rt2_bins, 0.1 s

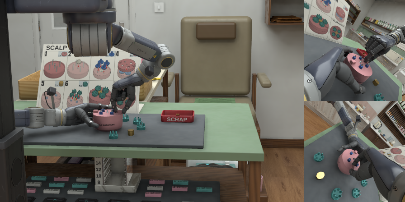R 541 -195 81, 1 18 -98, 0 98 18, 3, tips 15 35 124, 16 61 125, 7 45 63, -10 43 56, -22 42 51. L 539 -138 52, -12 -96 -26, -97 17 -18, 96, tips 15 21 118, 21 -115 119, 4 -115 120, -12 -116 116, -28 -111 97. Base. Camera -1136 -505 485, 97 12 -22, 12 -99 -1

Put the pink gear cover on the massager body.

0 128 128 128 128 128 128 242 128 127 128 128 130 128 128 128 128 128 128 128 128 128 128 128 128 128 128 128 128 0 128 128 128 128 128 128 128 128 128 128 128 128 128 128 128 128 128 128
